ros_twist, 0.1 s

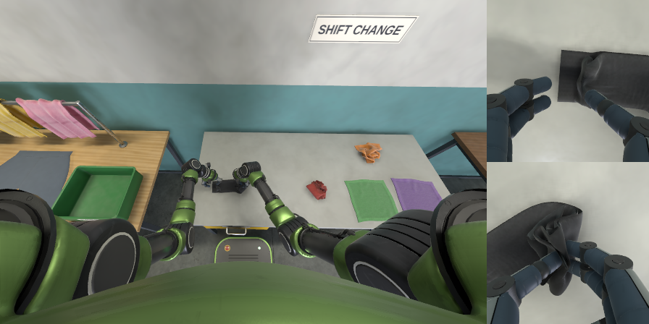R 476 0 868, -4 -13 -99, -37 -92 13, 1, tips 0 -14 143, 12 4 147, -12 3 147. L 484 188 858, 0 0 -100, 8 -100 0, 36, tips 0 27 145, 12 -26 146, -12 -26 146. Base. Head 0 60. Camera 100 1 1796, 50 0 -87, 0 -100 0

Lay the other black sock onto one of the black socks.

right_twist: {linear: {x: 0.015, y: 0.039, z: -0.002}, angular: {x: -0.18, y: 0.09, z: 0.35}}
right_gripper: {position: 0.000}
right_thumb: {thumb_x: 0.000, thumb_y: 0.000, thumb_z: 0.000}
right_index: {index_x: 0.000, index_y: 0.000, index_z: 0.000}
right_middle: {middle_x: 0.000, middle_y: 0.000, middle_z: 0.000}
left_twist: {linear: {x: 0.000, y: 0.000, z: 0.000}, angular: {x: 0.00, y: 0.00, z: 0.00}}
left_gripper: {position: 0.036}
left_thumb: {thumb_x: 0.000, thumb_y: 0.000, thumb_z: 0.000}
left_index: {index_x: 0.000, index_y: 0.000, index_z: 0.000}
left_middle: {middle_x: 0.000, middle_y: 0.000, middle_z: 0.000}
cmd_vel: {linear: {x: 0.000, y: 0.000}, angular: {z: 0.00}}
head: {pan: 0.00, tilt: 0.00}
